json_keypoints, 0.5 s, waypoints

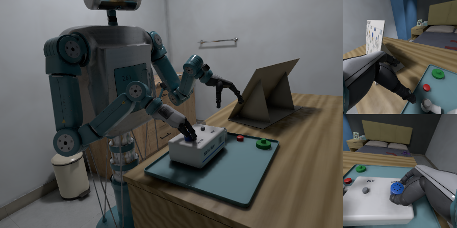R 439 -100 98, 24 49 -84, 90 -44 0, 22, tips 18 22 124, 15 73 125, 7 45 63. L 487 182 137, 42 -27 -87, -54 -84 0, 96, tips 15 12 123, 21 -106 124, 4 -106 125. Base. Camera 783 -711 406, -53 79 -31, 84 53 -8
{"right": {"points": [411.1, -158.5, 199.1, 420.3, -90.4, 98.4, 458.4, -108.8, 98.4], "thumb": [18.2, 21.6, 124.1], "index": [15.0, 73.2, 124.8], "middle": [6.5, 44.5, 62.9]}, "left": {"points": [437.2, 214.8, 241.2, 455.9, 133.4, 137.3, 519.0, 230.8, 137.2], "thumb": [15.2, 11.9, 123.1], "index": [21.2, -105.6, 124.2], "middle": [4.1, -106.2, 125.3]}, "base": [0.0, 0.0, 0.000]}

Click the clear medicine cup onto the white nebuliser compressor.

{"right": {"points": [411.1, -158.3, 200.1, 414.8, -87.7, 99.5, 463.3, -111.0, 99.3], "thumb": [15.8, 13.6, 124.2], "index": [15.0, 81.2, 124.8], "middle": [6.5, 43.2, 72.7]}, "left": {"points": [437.5, 215.2, 241.5, 456.1, 133.8, 137.6, 519.2, 231.2, 137.4]}, "base": [0.0, 0.1, 0.000]}
